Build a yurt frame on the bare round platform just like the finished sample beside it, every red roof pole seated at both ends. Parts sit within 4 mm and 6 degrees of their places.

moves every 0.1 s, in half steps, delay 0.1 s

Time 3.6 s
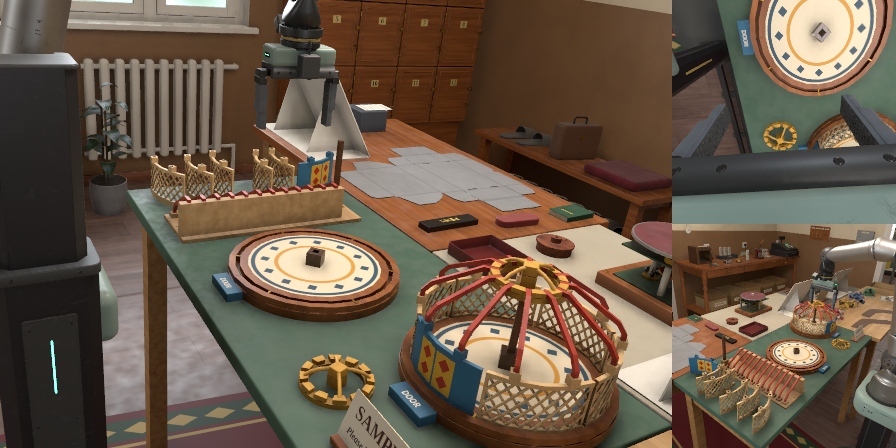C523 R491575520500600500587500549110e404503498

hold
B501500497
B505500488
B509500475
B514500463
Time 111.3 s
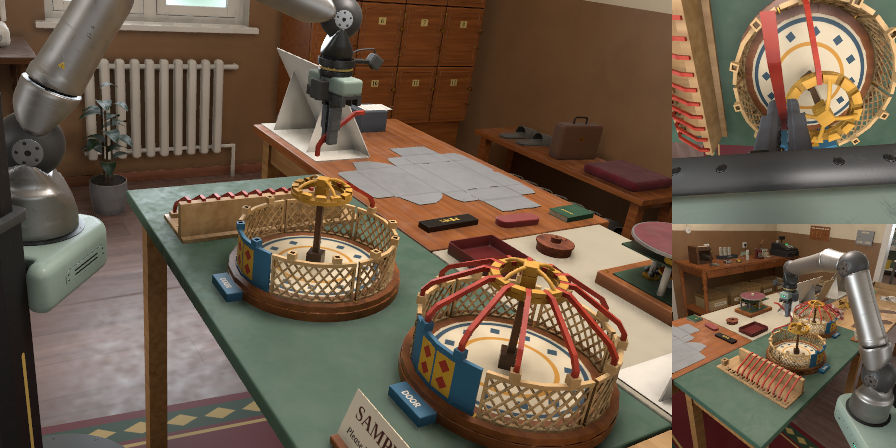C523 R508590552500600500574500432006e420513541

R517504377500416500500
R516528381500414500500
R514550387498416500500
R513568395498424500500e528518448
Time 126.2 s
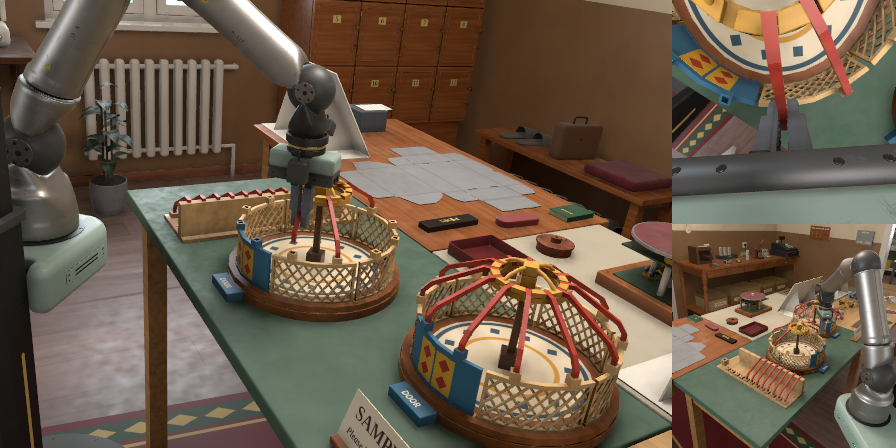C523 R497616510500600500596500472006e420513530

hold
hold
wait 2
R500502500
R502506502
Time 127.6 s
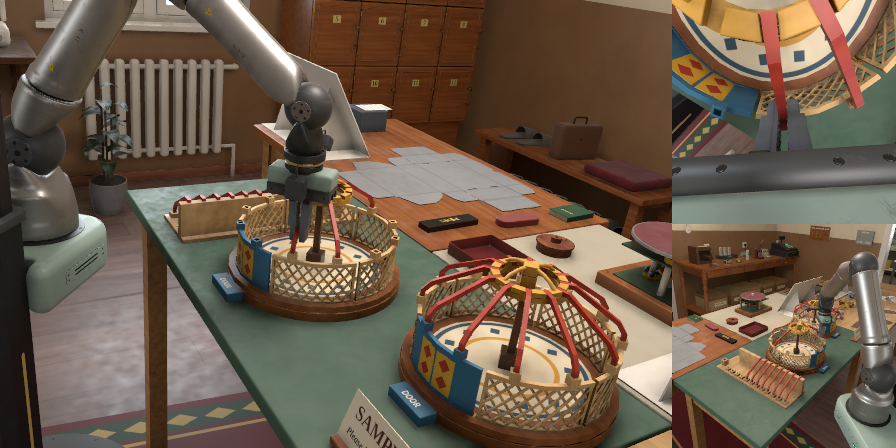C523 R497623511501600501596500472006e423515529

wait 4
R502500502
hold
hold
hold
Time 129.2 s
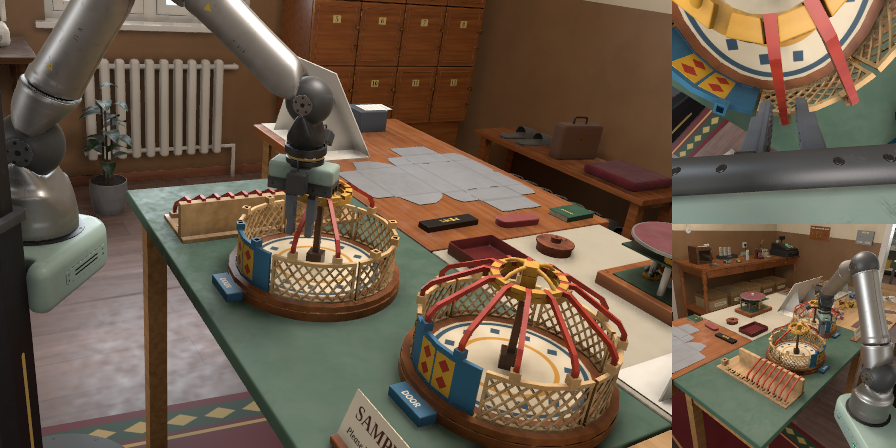C523 R497619511501600501596500472022e422514530

R493402540500520500500
R487412571500542502500
R481434597500562502500
R478460615500574500500
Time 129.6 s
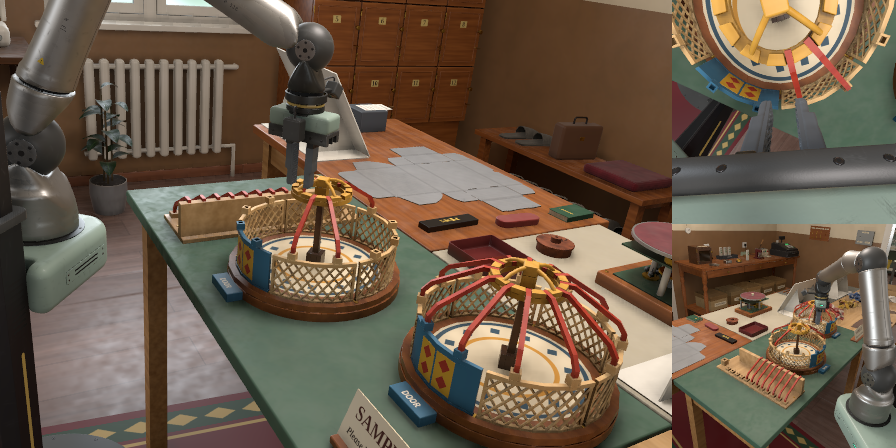C523 R494598526501600500583500444022e409508534

R477486621500580500500
R477510621500580502500
R478530619500580502500
R478544617502580500500
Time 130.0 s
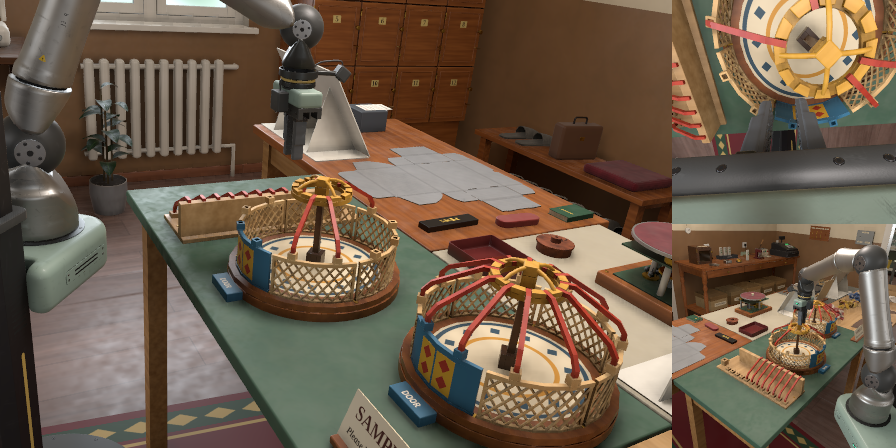C523 R490598549500600499543499410022e405507540

R478552615502580500500e512508535
R478554611502582500500
R478558611500582500500
R478558613500580500500
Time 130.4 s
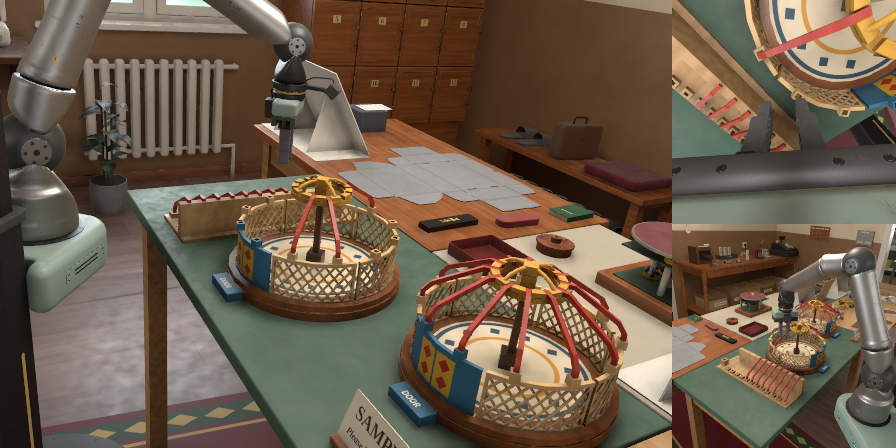C523 R484611578500600499475499403022e408510552

R480558611502580500500
R478558609502580500500
R478564607502574498500
R481572601500562498500
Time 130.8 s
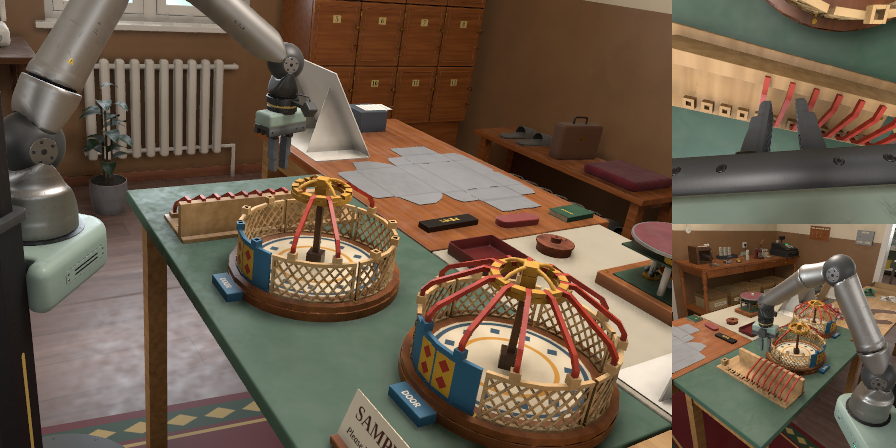C523 R479624602500600500425500434022e411517568

R484580583500544500500
R491588549502522500500
R497582520
R502558504
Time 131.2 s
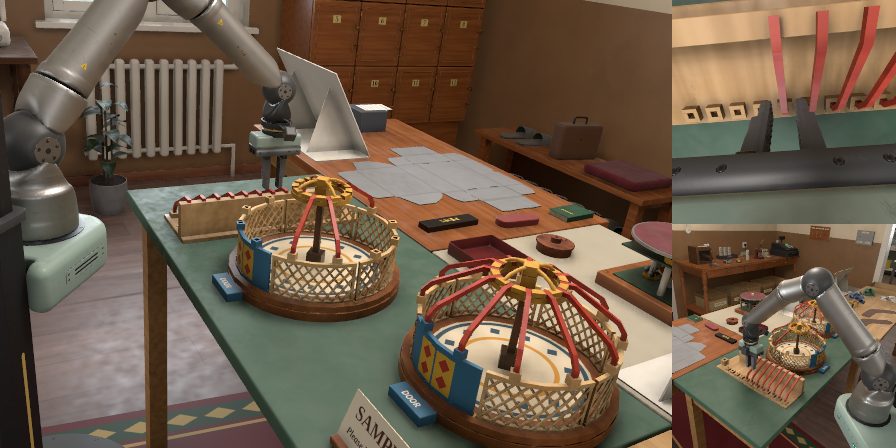C523 R477641614500600500413499451022e414525579

R500534500
hold
R500502498500500500500
R500500500
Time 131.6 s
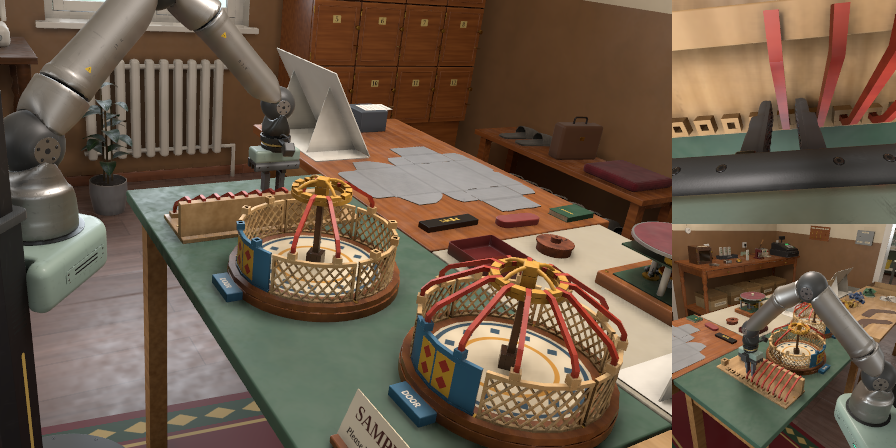C523 R477647615500600500413500451022e417529582

hold
R500500500500500500478
hold
hold
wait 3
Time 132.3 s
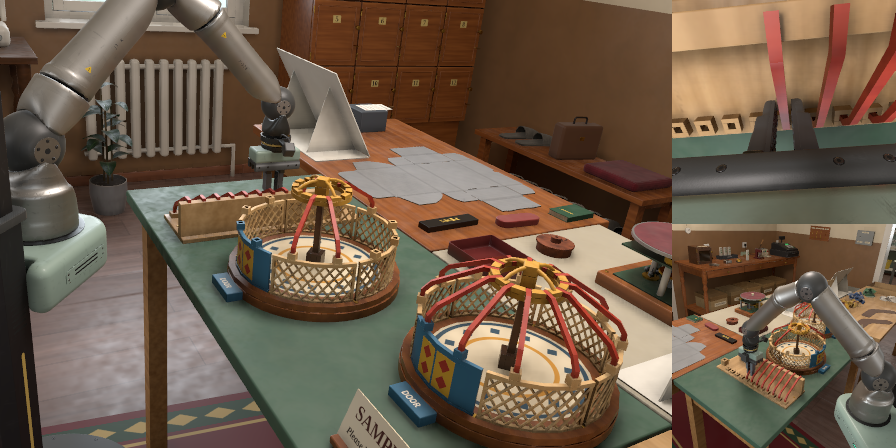C523 R477647615500600500413500451006e417529582

hold
hold
R500494500
R500476500
R502448496500504500500
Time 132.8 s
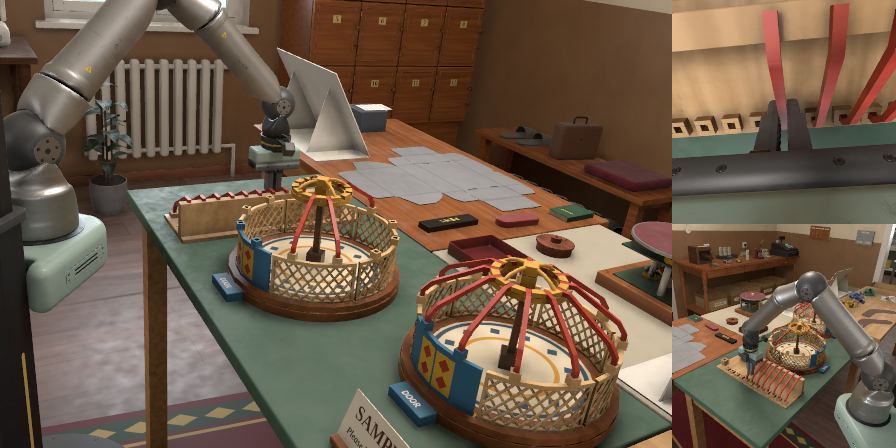C523 R477647615500600500413500451006e417529582

R509416489500516500500
R526402472500528500500
R552416440500540500500
R572436413500548500500
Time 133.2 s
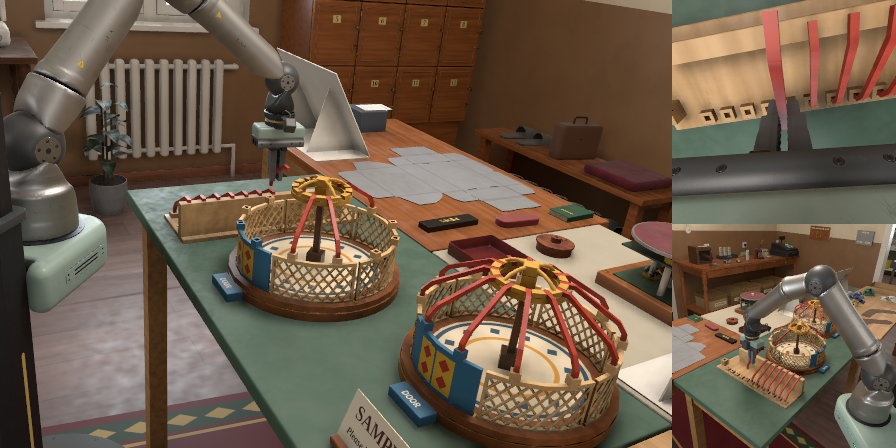C523 R481628610500600500406500465006e412521575

R583446404500550500500
R583450402500550500500
R583456400500550500500
R583466402498544500500
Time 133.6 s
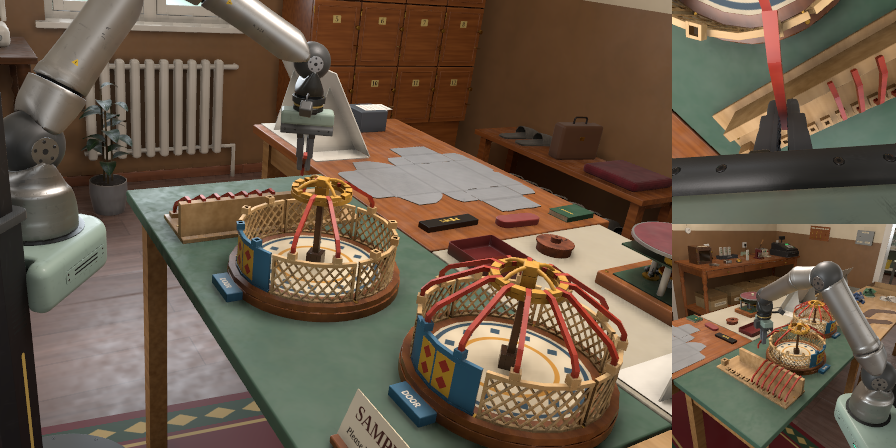C523 R497617591500600501400500499006e417521570

R576488411498536500500
R559512432500524500500
R531528464
R509532491500502500500
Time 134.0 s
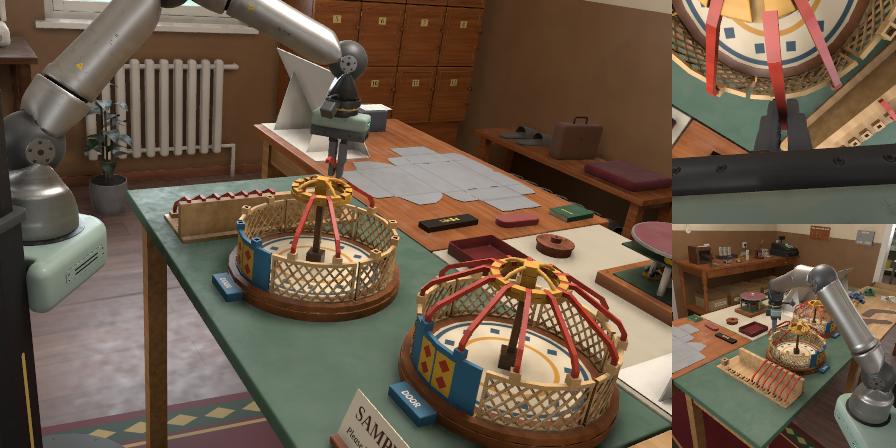C523 R514615571499600500404499527006e429527566

R500518502
hold
hold
hold
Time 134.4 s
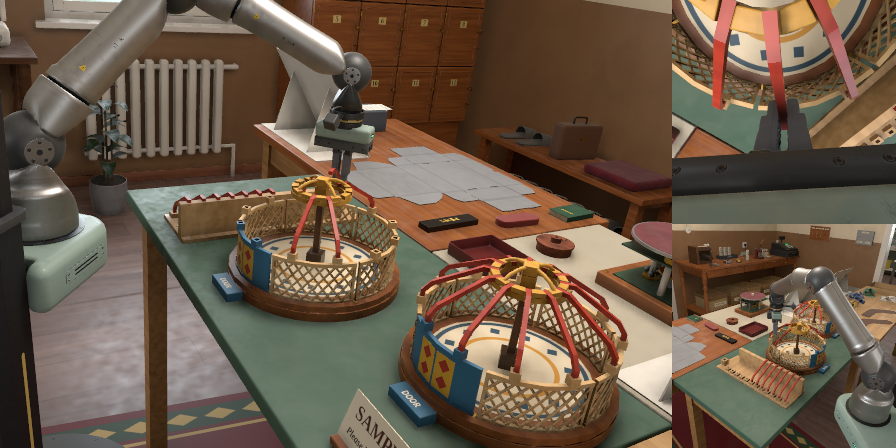C523 R514618571500600500404500527006e430528567

hold
R500504500500500498500
R500508498
R500510498e502500496
R500510500e502502496
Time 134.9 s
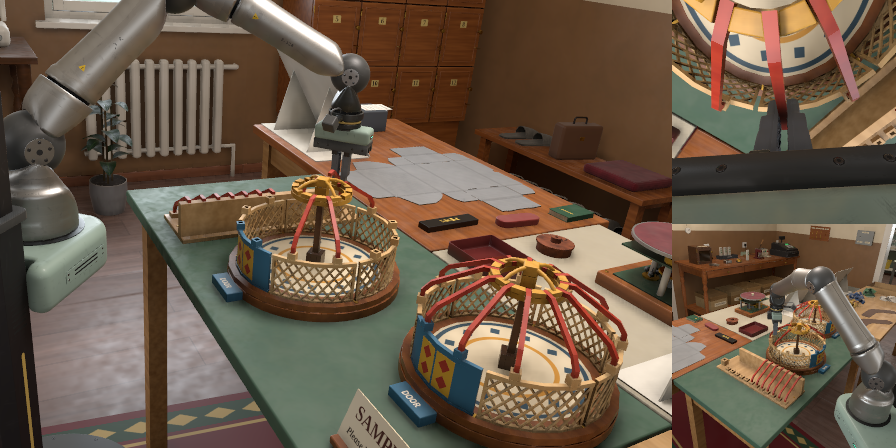C523 R514620571500600500404500527006e430528567

R500510500e502502500
R500510500e502502500
R500510500e502502500
R500510500e502504502
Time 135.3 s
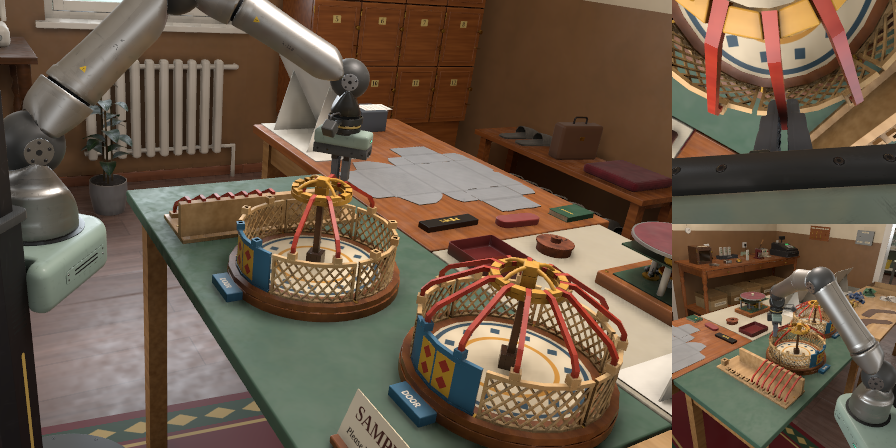C523 R514622571500600500404500527006e430528567

R500508500e502502502
hold
R500500500
hold
R500500500498502500516
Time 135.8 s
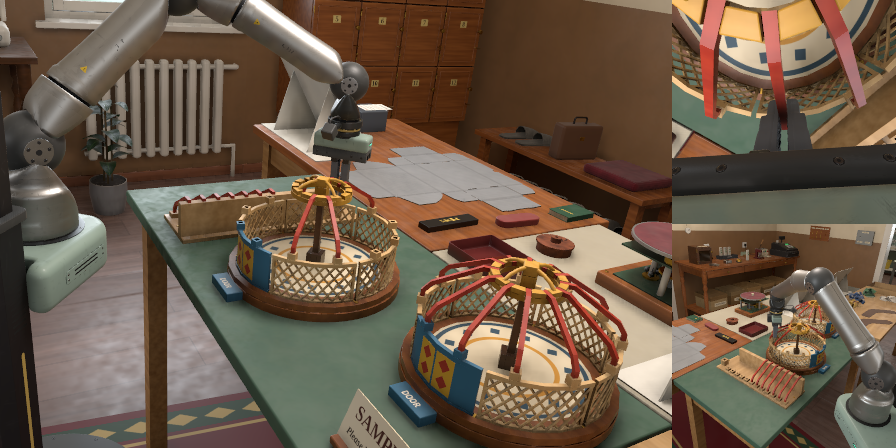C523 R514623571500600500404500527006e431529567

hold
R500500500500500500500
hold
R500498500
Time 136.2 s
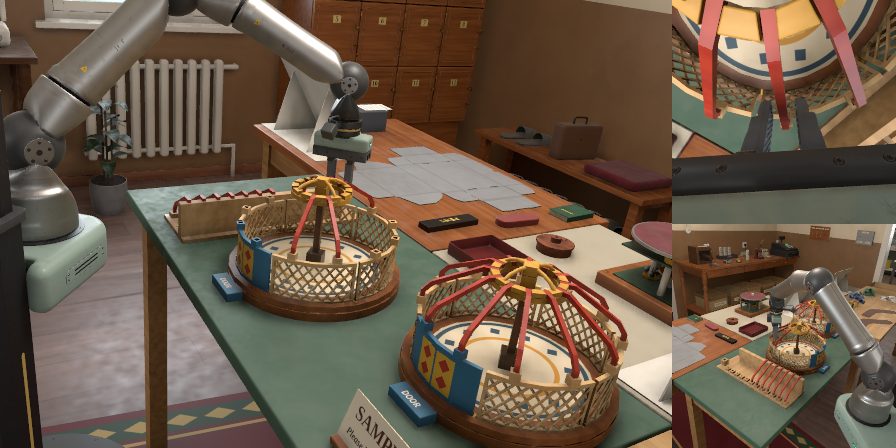C523 R514623571500600500404501528022e431529567

R500480502
R500458502
R483444515500494500500
R459440535500486500500
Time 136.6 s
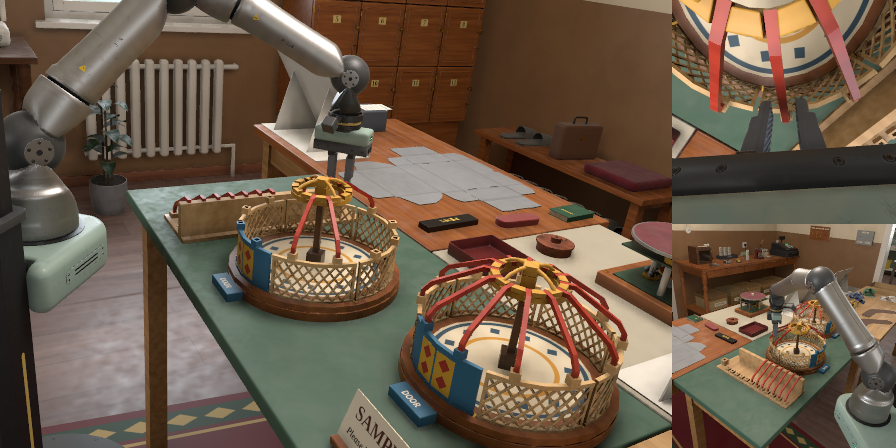C523 R514617571501600500404501527022e427526566

R436470560500472500500
R419512574500460500500
R412540580500454502500
R412546578500452502500
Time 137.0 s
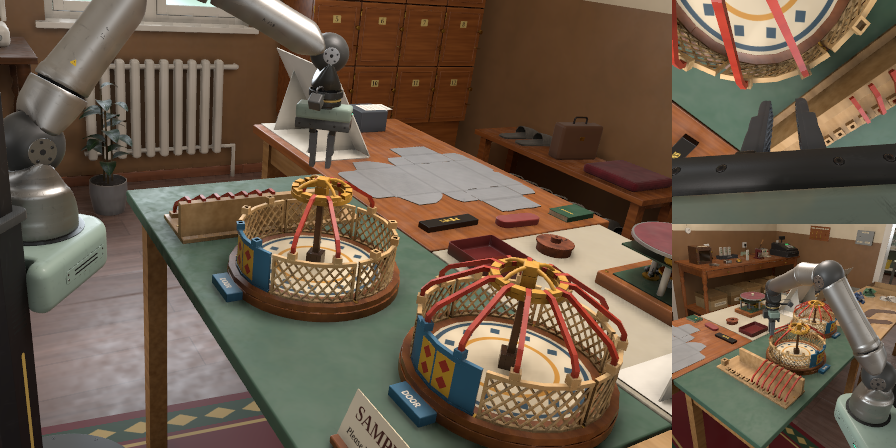C523 R501613583501600500400501508022e418520567

R414550578500452500500
R414554578500452500500
R419562574500454502500
R425572569500460500500
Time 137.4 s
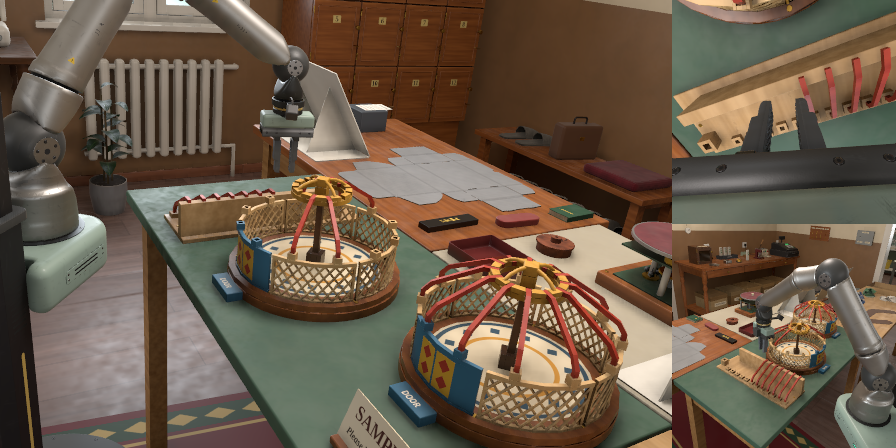C523 R481624600500600500404500471022e410518571

R449580547500474500500
R477584520
R496570506502498500500
R498544502e522518508
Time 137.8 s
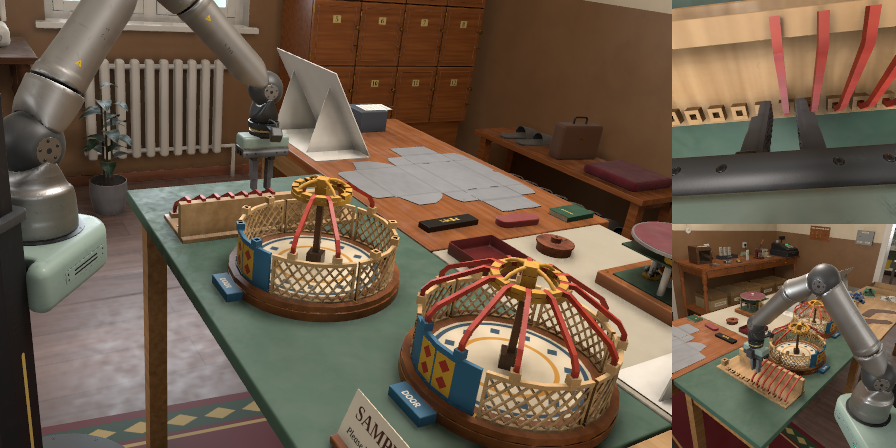C523 R470641611500600499412500452022e410523578

R498520500500500500500
hold
R500500500
hold
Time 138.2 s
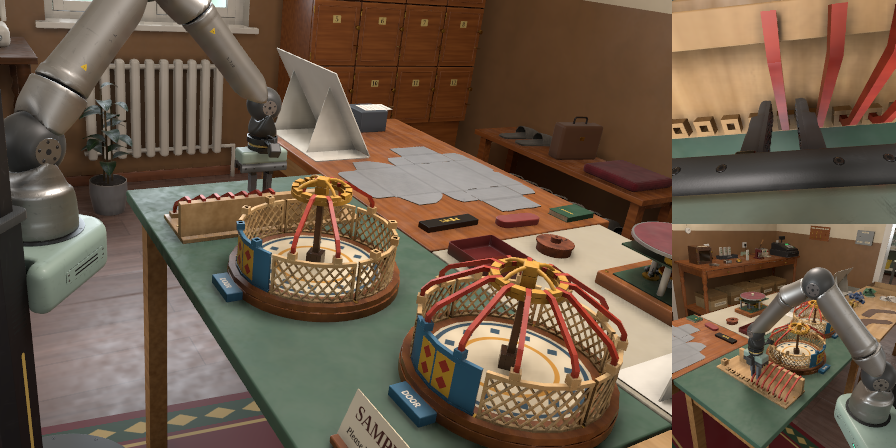C523 R470647611500600500413500452022e413525580

R500500500500500500478
R500500500
hold
hold
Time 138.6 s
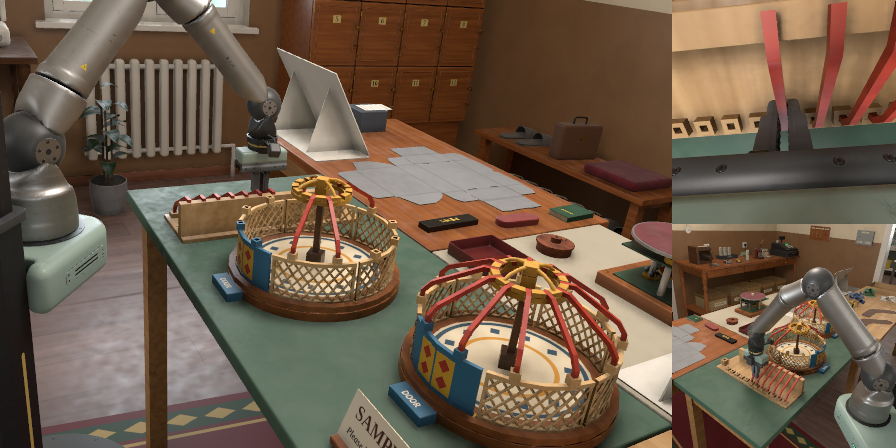C523 R470647611500600500413500452006e413525580

hold
R500486500
R500468500
R501438492500496500500
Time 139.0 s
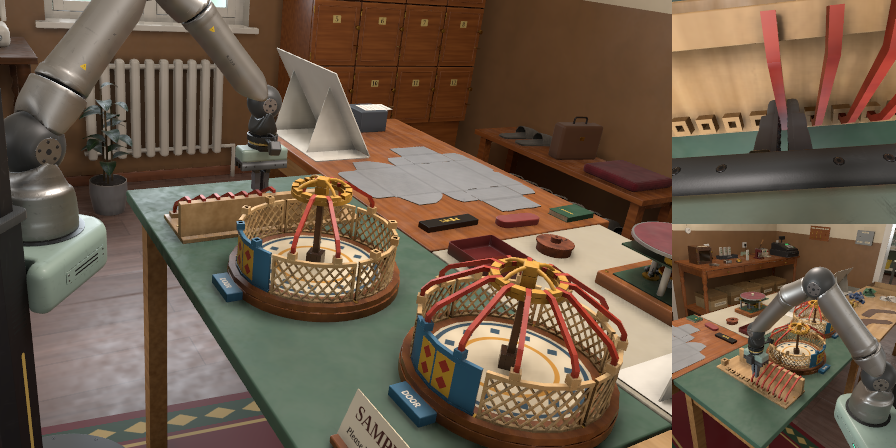C523 R470644611500600500413500452006e412524578

R503412480500490500500
R508404450500470500500
R511410423500448502500
R513422401500434502500
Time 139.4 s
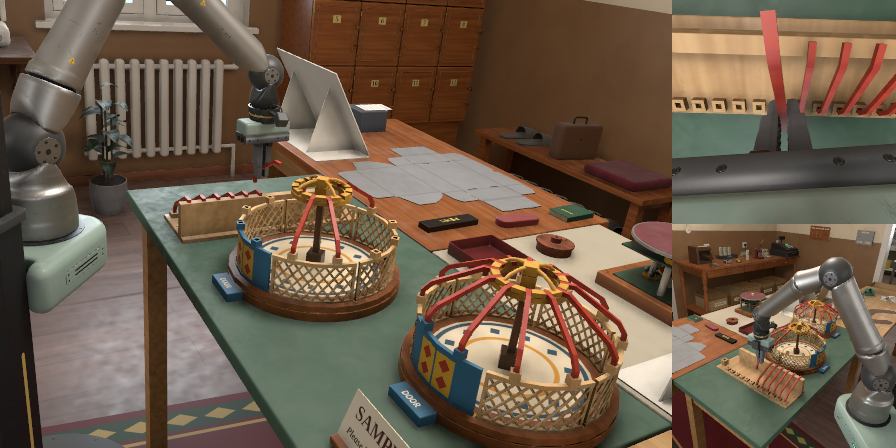C523 R471624600500600500426501433006e406514565

R516434391500428500500
R516446385498426500500
R516456381498424500500
R517468377498424502500
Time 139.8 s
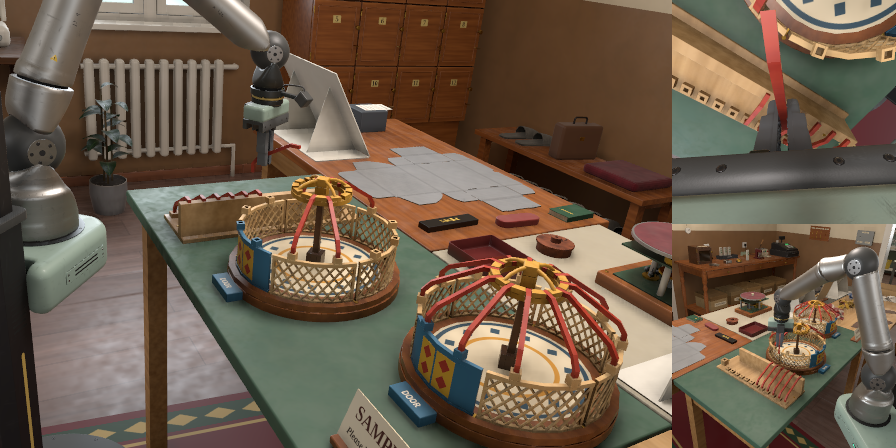C523 R474612578500600501467501406006e402508551

R519476373498426502500
R519486373500424500500
R517492371500424500500
R519500371498426500500
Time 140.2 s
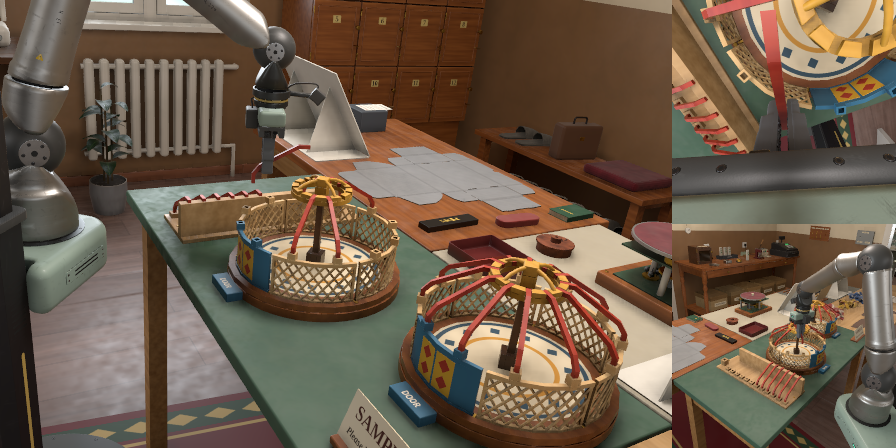C523 R479608546500600501531501405006e400506539

R519508373498428500500
R516524387500444500500
R515540407500464498500
R510544443498482498500
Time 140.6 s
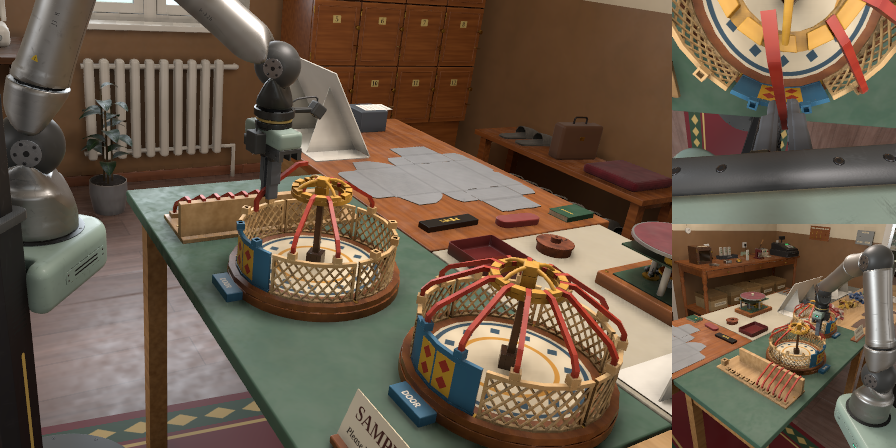C523 R482611524499600501566501425006e404507535

R501538480498494500500
R500524500
hold
hold
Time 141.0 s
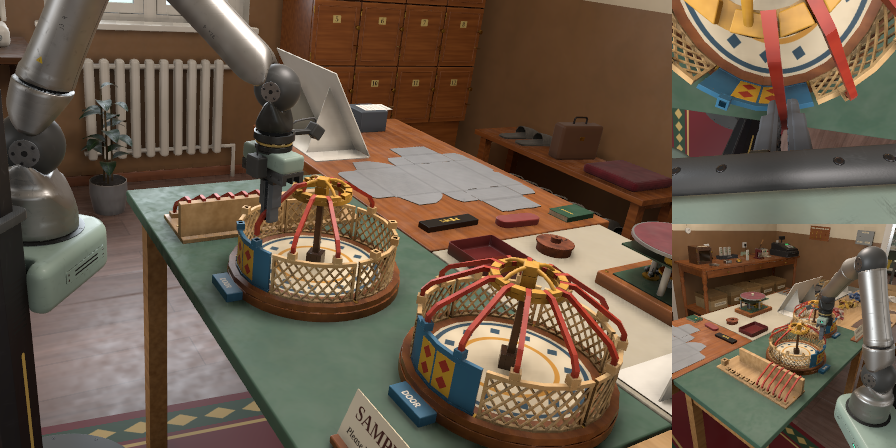C523 R483618519500600500570500428006e410509535

hold
R500500500
R500504500
R502508500500498498500
R502510500
R500510500
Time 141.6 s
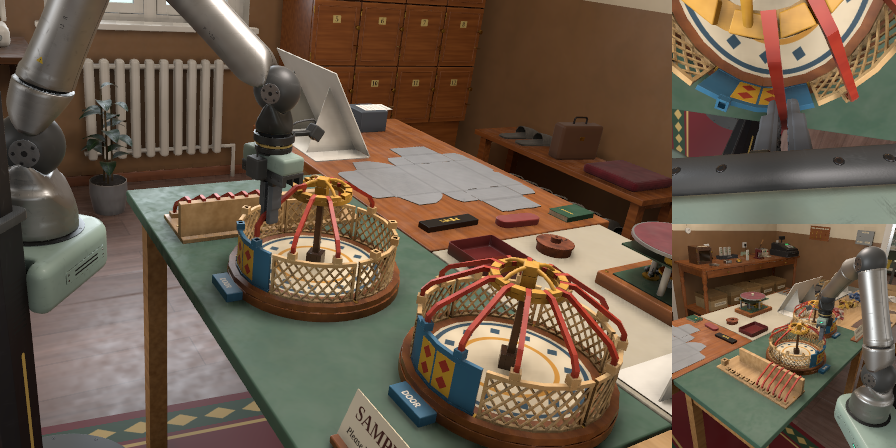C523 R483619519500600500570500429006e410509535

R500510500
R500510500
R500510500
R500510500
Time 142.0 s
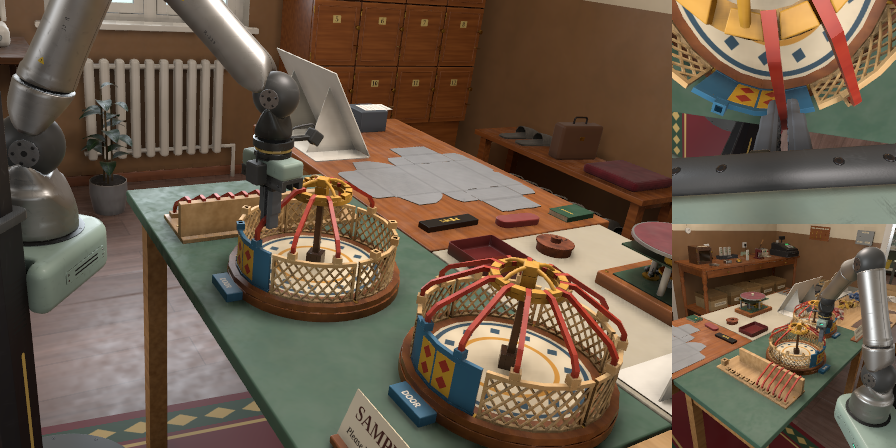C523 R483622519501600500570500429006e412509535

R500508500
hold
hold
R500500502500500500516
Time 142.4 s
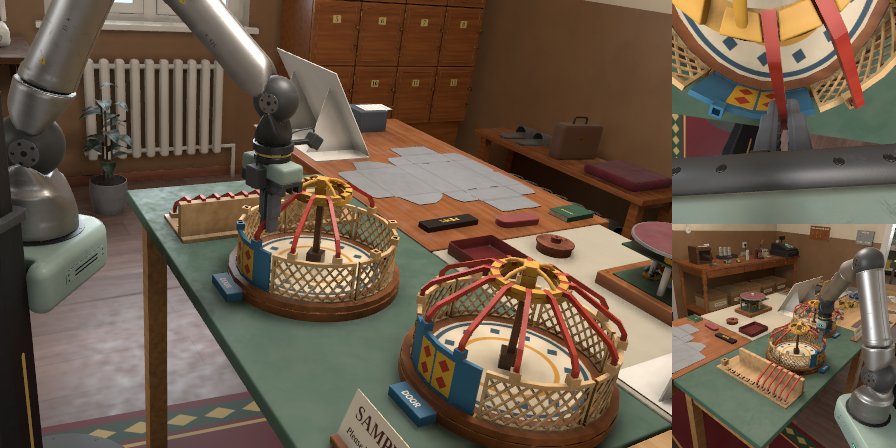C523 R483623519501600500570499429006e412510535

hold
hold
hold
R500492500
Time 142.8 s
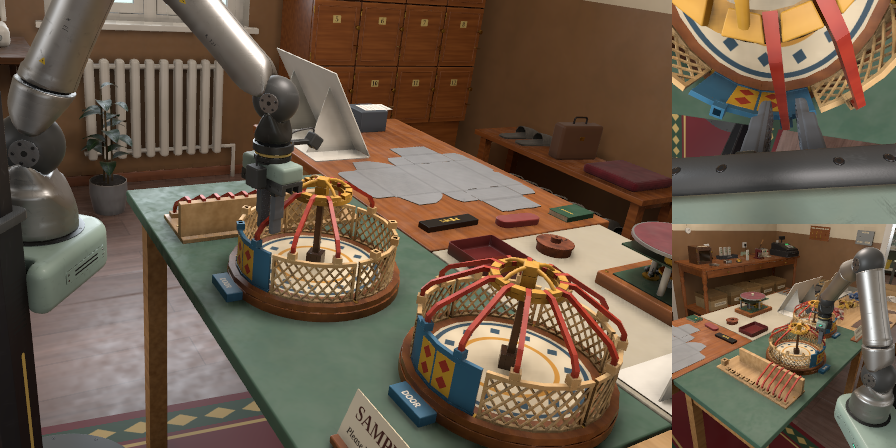C523 R483623519501600500570499429022e412510535

R500468500
R497444510500504500500
R492424533500512500500
R485430565500528500500
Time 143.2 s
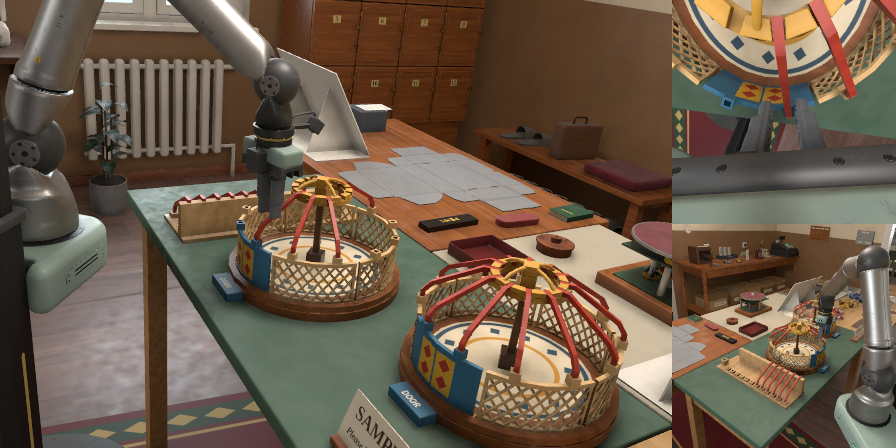C523 R482612522501600500567499426022e405507535

R477464599500550500500
R473498620502568502500
R471518626502578502500
R471526626500580500500
